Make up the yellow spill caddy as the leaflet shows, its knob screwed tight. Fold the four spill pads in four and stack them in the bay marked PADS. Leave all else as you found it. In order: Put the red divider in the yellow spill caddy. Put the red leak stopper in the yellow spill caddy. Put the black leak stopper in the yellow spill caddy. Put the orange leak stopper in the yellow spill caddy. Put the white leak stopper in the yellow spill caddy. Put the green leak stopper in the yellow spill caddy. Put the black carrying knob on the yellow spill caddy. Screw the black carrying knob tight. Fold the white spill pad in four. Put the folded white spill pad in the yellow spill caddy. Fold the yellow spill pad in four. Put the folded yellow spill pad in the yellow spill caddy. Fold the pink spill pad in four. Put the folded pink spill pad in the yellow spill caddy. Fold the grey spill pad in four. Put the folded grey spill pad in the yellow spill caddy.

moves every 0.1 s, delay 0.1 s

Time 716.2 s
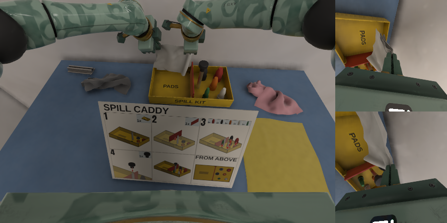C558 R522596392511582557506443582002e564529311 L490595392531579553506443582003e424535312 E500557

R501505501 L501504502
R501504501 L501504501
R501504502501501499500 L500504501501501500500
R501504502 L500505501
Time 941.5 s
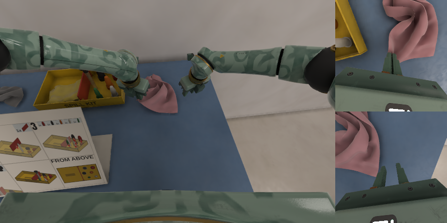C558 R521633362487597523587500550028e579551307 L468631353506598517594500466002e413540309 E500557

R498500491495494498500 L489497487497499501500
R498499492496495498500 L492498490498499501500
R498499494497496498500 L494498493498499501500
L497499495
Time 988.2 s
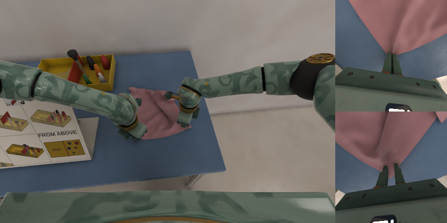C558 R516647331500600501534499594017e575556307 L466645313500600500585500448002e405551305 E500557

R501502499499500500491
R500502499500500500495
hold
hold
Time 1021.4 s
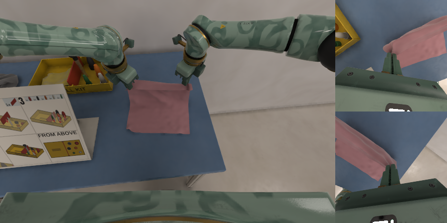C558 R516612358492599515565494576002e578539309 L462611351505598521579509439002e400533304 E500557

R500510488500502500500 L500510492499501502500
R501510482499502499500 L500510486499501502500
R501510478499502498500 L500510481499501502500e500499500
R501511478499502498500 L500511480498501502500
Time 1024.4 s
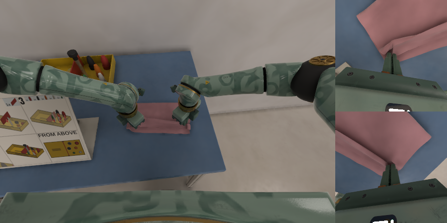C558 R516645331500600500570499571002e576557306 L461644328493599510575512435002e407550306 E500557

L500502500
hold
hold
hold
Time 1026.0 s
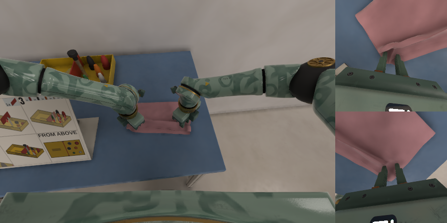C558 R516646330500600500570500571022e576558306 L461646328493599511575513435022e407551305 E500557

hold
L500500500
L500501500
hold
hold
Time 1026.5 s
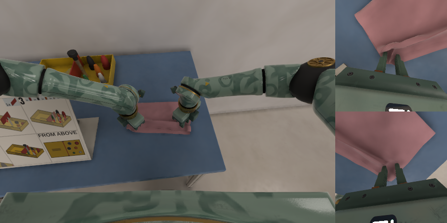C558 R516646330500600500570500571022e576558306 L461646328493599511575513435022e407552305 E500557

hold
L500501500
hold
hold
hold
hold
L500500499
hold
hold
hold
hold
L500501500
hold
hold
L499500500
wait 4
L500501500
hold
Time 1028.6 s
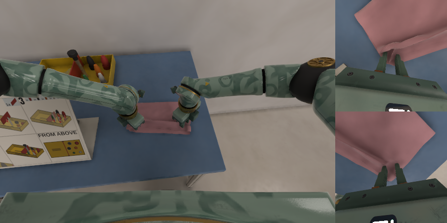C558 R516646331500600500570500571022e576558306 L461646328493599511575513435022e407552305 E500557

hold
L500500500
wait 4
L500501500
hold
hold
L500500499
hold
hold
L500501500
hold
L500500500
hold
hold
hold
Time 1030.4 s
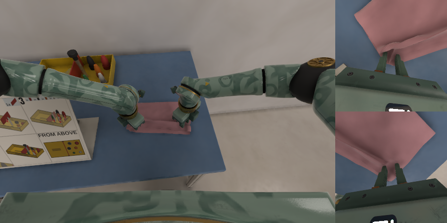C558 R516646330500600500570500571022e576558306 L461646328493599511575513435022e407552305 E500557

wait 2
R500496499 L500497500
R500492499 L500492500
R500487500 L500487500
R500485500 L500485499
R500485499 L500485499
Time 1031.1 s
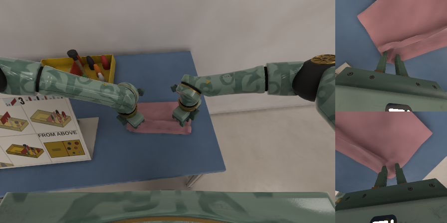C558 R516644330500600500570500571022e577556307 L461644328493599511575513435022e406550305 E500557

R500486499 L500486500
R500492500 L500492500
hold
hold
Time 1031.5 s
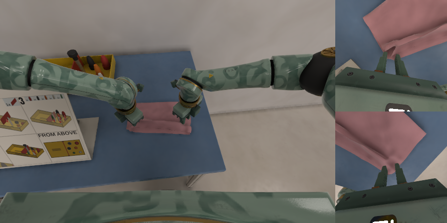C558 R516638330500600501570500571022e578553307 L461638328493599511575513435022e405546306 E500557

hold
R500497495500502500517 L501497503499497498517
R499494490500504500500 L502494508499493496500
R498493488500506500500 L504492511499491495500
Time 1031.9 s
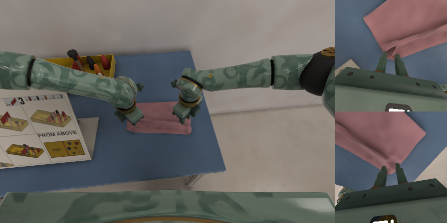C558 R516638330500600500570500571025e578553307 L461638328493599511575512435022e405546305 E500557

R497494487500507500500 L505492512499491495500
R496494485500508500500 L506493514498490496500
R494494484500508500500 L507493515497489495500
R492495484500509500500 L509494515497489495500
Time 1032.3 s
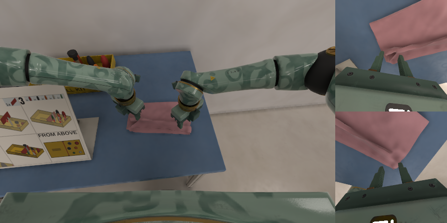C558 R514635324500600501578500563039e579552307 L464635334499600507585505447039e405545306 E500557

R490496484500510500500 L511495514496489496500
R488497485499511500500 L513497514495488496500
R487498486499511500500 L515498514495488496500
R485499487500511499500 L516499513495488498500
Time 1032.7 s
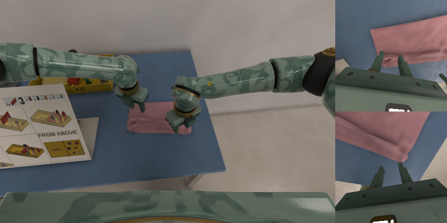C558 R510633317500600500587500550039e578553307 L469632341505600501593496463039e409546307 E500557

R483500488500512499500 L518500511494489499500
R481501490500512500500 L519502509493490500500
R481502493500513500500 L520503507493490500500
R481504496500513500500 L520503504494490501500
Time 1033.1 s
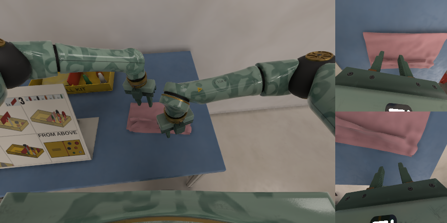C558 R503633312500600500594500534039e571556308 L476633346507599493598491480039e419549310 E500557

R481504498500512500500 L519504502494491503500
R482504500500511500500 L518504500494492504500
R484505502500511500500 L517505498495493504500
R487505504501511501500 L515505496496494505500
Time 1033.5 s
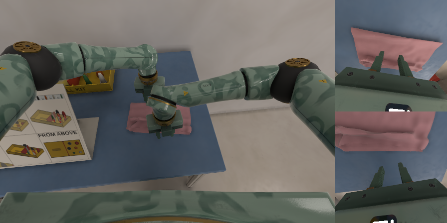C558 R494635312501600499599499516039e564560308 L485634347506598484600493495039e432552311 E500557

R489505504501509501500 L512505496497495505500
R493503502500505500500 L507503498498497503500
hold
L500499499
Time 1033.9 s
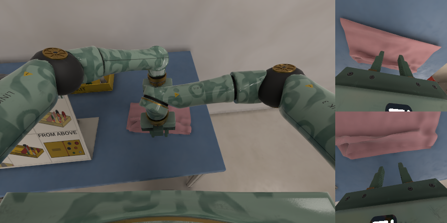C558 R489637313500600500600500503039e559563307 L490636346501598479600500502039e442555310 E500557

hold
hold
hold
B504502497
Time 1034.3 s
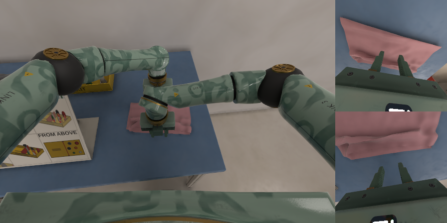C558 R490637313500600500600500503039e559563307 L490636346501598479600500502039e442555310 E500557

B509506493
B513508491
R499500501 B515509490
B513508491
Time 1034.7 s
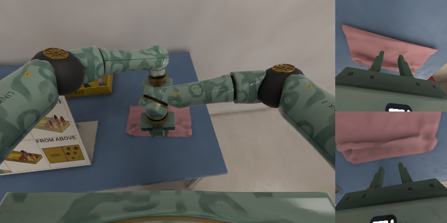C558 R490637313500600500600500503039e560563306 L490636346501598479600499502039e442555309 E500557

B507504495
hold
hold
hold
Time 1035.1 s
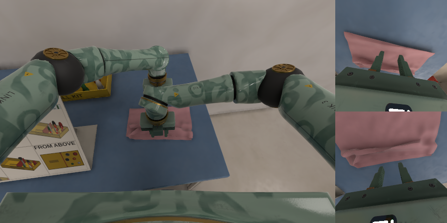C558 R489637313500600500600500503039e559563307 L490636346501598479600500502039e442555311 E500557

hold
R500503500 L500503500
R500506500500501500500 L500506499
R499510501500502500500 L501510499
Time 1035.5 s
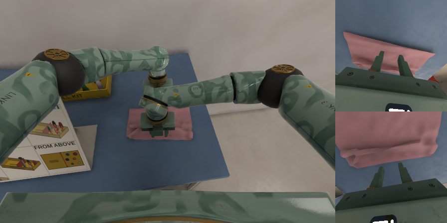C558 R490638313500600500600500502039e559563307 L490637346501598479600499502039e442555310 E500557

R499513501 L500512500
R499514501500502500500 L500514499
R499513501 L501513499
R499510501 L501511499
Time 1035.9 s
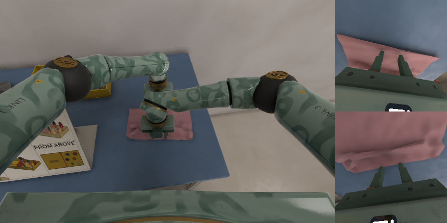C558 R489644314500600499600500499039e558566306 L490643346501598479600499502039e444559309 E500557

R499507501501501500500 L500508500
R500504500 L500504500
hold
R500500500
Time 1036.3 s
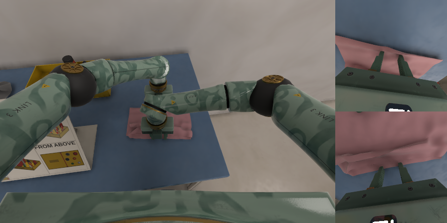C558 R489647314501600500600499499039e557568305 L491646346501598479600499502039e447562308 E500557

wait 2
R500501500 L500501499
R500502500 L500502499
R500502500 L500502499
R500502500
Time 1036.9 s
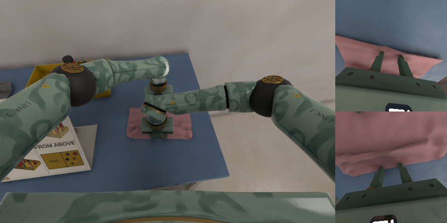C558 R489647314500600500600500499039e557569305 L491646346501598479600500502039e446562308 E500557

R500502500 L500502499
R500502500 L500502499
L500503499
R500502500
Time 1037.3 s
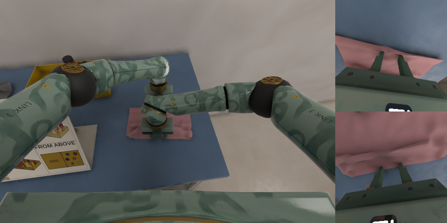C558 R489648315500600500600500499039e556569305 L491646346501598479600500502039e446562308 E500557

hold
hold
R500502500500500500490 L500501499500500500490
R500502500500500500490 L500502499500500500490
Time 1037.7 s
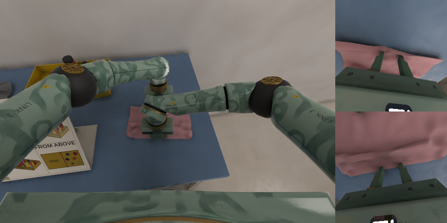C558 R489648315500600500600500499039e556569305 L491646346501598479600499502039e447562308 E500557

R501502500499500500490 L499502500500500500490
R501502500499500500490 L499502499499500500490
R501502500500500500490 L500502499499500500490
R501502500500500500490 L500502499500500500490
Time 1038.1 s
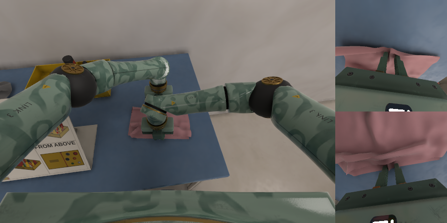C558 R489648315500600500600500499019e557569305 L491646346501598479600499502020e447562308 E500557

R500502500500500500495 L500502499500500500495
R500502500500501500495 L499502499500500500495
L500502499
hold
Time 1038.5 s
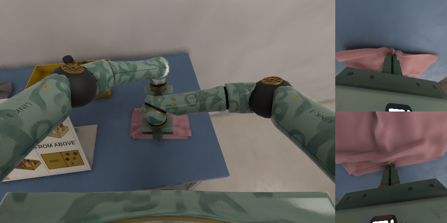C558 R489648315500600500600500499003e557569305 L491646346501598479600499502003e446562308 E500557

R501503499
hold
R501502500
L500503499
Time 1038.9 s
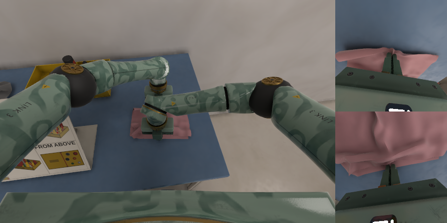C558 R489648315500600500600500498003e557569304 L491646346501598479600499502003e446562308 E500557

hold
L500502499
hold
R501503500
hold
R501502500
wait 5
R501503500 L500503499
hold
L500502499
R501502500
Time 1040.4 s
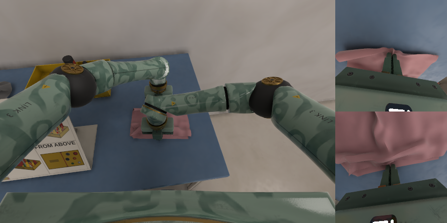C558 R489648315500600500600500498003e557569304 L491646346501598479600499502003e446562308 E500557

hold
hold
hold
hold
R501503500 L500503499
hold
L500502499
R501502500
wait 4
R501503500
L500503499
hold
R501502500
L500502499
hold
hold
R501503500
hold
R501502500
hold
L500503499
hold
R501503500 L500502499
hold
hold
hold
R501499499500499499500 L500499501500501500500
R502495499499498499500 L500496502
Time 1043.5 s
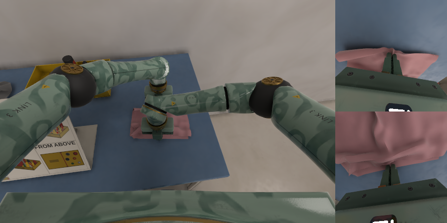C558 R489648315500600500600500498003e557569305 L491646346501598479600499502003e446562308 E500557

R501490499499498500500 L499492503501501500500
R501488499500498500500 L499489502
R501487498 L499487502501500500500
R500487498500499500500 L499487502502499500500
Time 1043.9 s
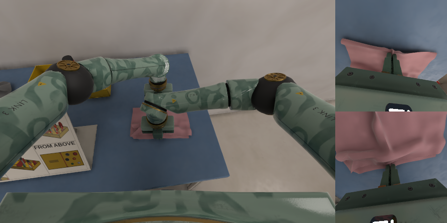C558 R489644314500600500600500501003e557567305 L490643346501598480600499501003e445560308 E500557

R500487498 L500488501
R500488499500499500500 L500489501
R500489499 L500490501500499501500
R501491499 L499491500
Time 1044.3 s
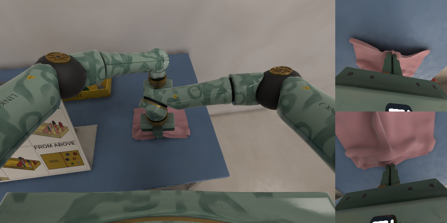C558 R489639314500600500600500502003e559564307 L490638347501598482600499502003e442557310 E500557

R501495499
R500498499 L500498500
hold
L500500500501500500500
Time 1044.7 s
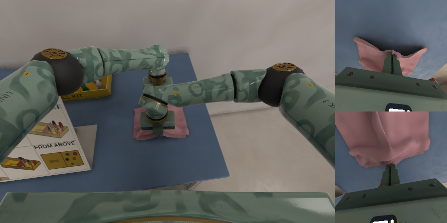C558 R490636314500600500600500502003e559562307 L490636347500598482600500503003e441555310 E500557

hold
hold
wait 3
L500499501
hold
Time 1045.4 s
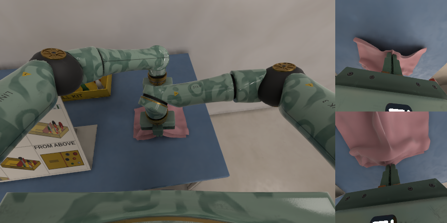C558 R490636314500600500600500502003e559562307 L490636347500598482600500503003e441555310 E500557

hold
hold
R500494499 L500494499
R500488500499499500500 L500488499
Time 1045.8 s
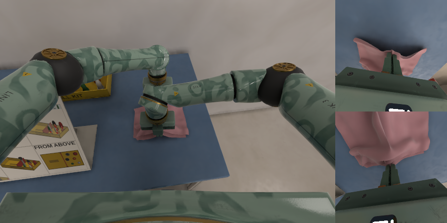C558 R490636313500600500600500502003e559562307 L490636347500598482600500503003e441555310 E500557

R500484500 L500483500
R500482500 L500482500
R501480500 L501480499e495484503
R501479500 L501479499500499500500
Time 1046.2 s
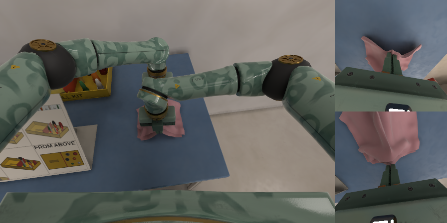C558 R490629314500600499600500503003e560558308 L490628347500598482600500503002e439551311 E500557

R500478500500499500500 L500478499
R500478499 L499477500
R500477500500499500500 L499477500500499499500
R501477500500499500500 L500478499
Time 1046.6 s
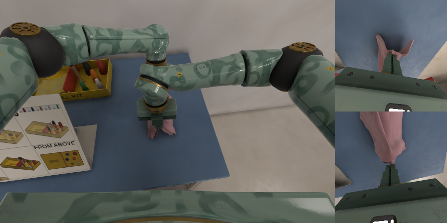C558 R490619314500600499600500504003e561552310 L490619347500598483600500504002e436544312 E500557

R501478499500499500500 L500478499500499500500
R501479500500499500500 L500478500
R501480500500498500500 L499479500500499500500
R501482499 L499481500500498500500e498486500
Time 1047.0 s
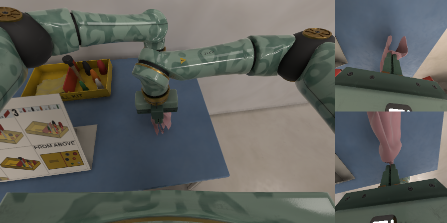C558 R490610314500600500600500506003e562546311 L490609347501599483600500505002e434538313 E500557

R500483499500499499500 L499484500e499487500
R500486499 L500486499500499500500
R501492499499499500500 L500492499
hold
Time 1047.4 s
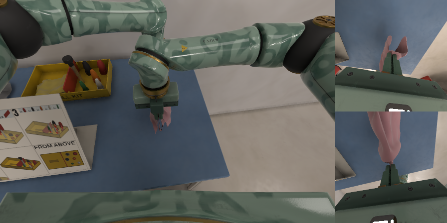C558 R490604314501600500600499507003e562542312 L489603347501599483600500507002e432533313 E500557

hold
hold
hold
hold
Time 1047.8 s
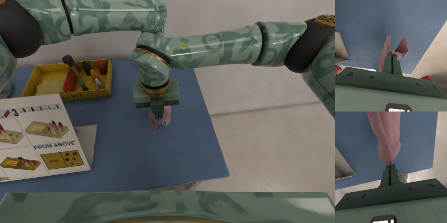C558 R490603314500600499600500508003e563541312 L489603347501599483600500507002e432533313 E500557

hold
hold
hold
R502496503501497499500 L498496503500497499500
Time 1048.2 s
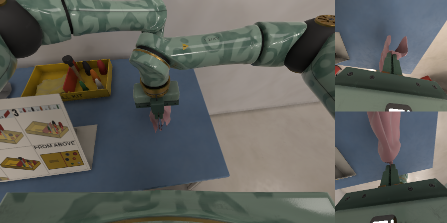C558 R490603314500600499600500508003e562541311 L489603347501598483600500507002e432533313 E500557

R504493507501493499500 L496493506500493498500
R505492509500492498500 L496491508501491498500
R506492510500492497500 L496491508501491498500
R507491511501491497500 L496491509500491497500
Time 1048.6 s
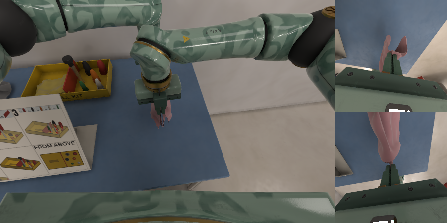C558 R492600317503600500598497517003e563538312 L488600350505599484599497517002e431532313 E500557

R508490512501490498500 L496491509501491497500
R508490513501490497500 L496490509501490497500
R508490514501489497500 L496489510501489497500
R508489515501489497500 L495489510501489497500
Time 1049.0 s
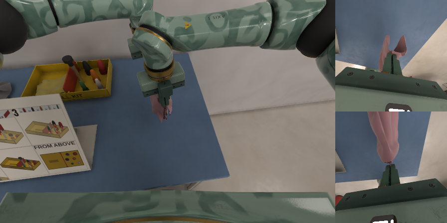C558 R496596323507600502594493532003e563533312 L486596354512598486595493531002e428531312 E500557

R509489515502489497500 L496489510502489497500
R509489516502488497500 L496489510502488496500
R509489518502488496500 L496488510502488496500
R509488518502488496500 L496488511502488496500e493491498
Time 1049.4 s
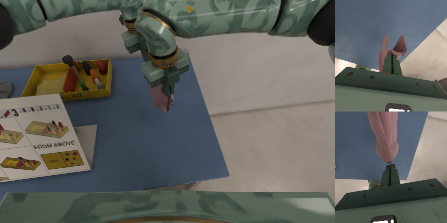C558 R500592330511599506587488548003e564527311 L484591359520598491587487547002e424529312 E500557

R509488519503488497500 L496488511503487497500
R510488520503487497500 L497488510503487497500
R510488520503487496500 L498488510503487496500
R510488521503487496500 L498488511503487496500
